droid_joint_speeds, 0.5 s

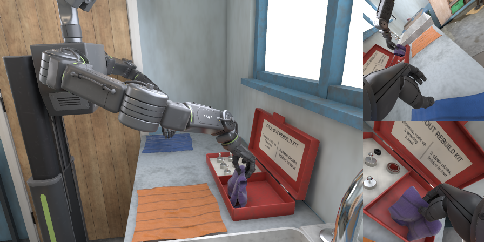R joints 71 42 -96 83 53 -51 56, 596 -217 102, -14 0 -99, 99 0 -14, 0, tips 13 39 102, 17 52 105, 4 49 105, -11 46 102, -24 46 92. L joints 64 76 -101 119 94 -31 -46, 355 230 102, 0 0 -100, -26 97 0, 40, tips 12 -13 104, 18 -65 105, 3 -65 105, -11 -66 102, -23 -68 92. Torso joints 816. Base. Camera 348 -926 514, 8 96 -28, 99 -9 -5

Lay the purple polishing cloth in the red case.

[-0.02, -0.18, -0.05, -0.37, 0.17, 0.14, -0.19, 1.00, 0.000, 0.000, 0.000, 0.000, 0.000, 0.000, 0.000, 0.000, 0.000, 0.000, 0.000, 0.000, 0.000, 0.000, 0.000, 0.00, 0.00, 0.00, 0.00, 0.00, 0.00, 0.00, 0.50, 0.000, 0.000, 0.000, 0.000, 0.000, 0.000, 0.000, 0.000, 0.000, 0.000, 0.000, 0.000, 0.000, 0.000, 0.000, -0.001, 0.000, 0.000, 0.000]
